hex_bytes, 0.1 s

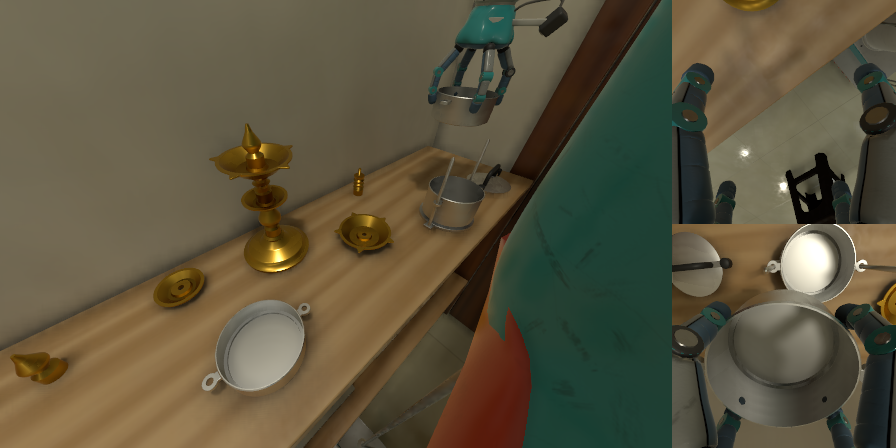R 245 100 482, 1 100 0, -99 1 11, 103, tips 0 -60 124, 58 0 123, 0 57 124, -58 0 124. L -386 156 -251, 1 100 0, 67 0 74, 126, tips 0 73 123, 73 0 123, 0 -73 123, -73 0 123. Base. Head -48 41. Camera 323, 0 66 75, 100 0 0

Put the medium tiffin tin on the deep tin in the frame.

90C7D87EC8008008004D5800800800800800800800800800800800800800800800800800800000800800800800800800800800800800800800800800800800800
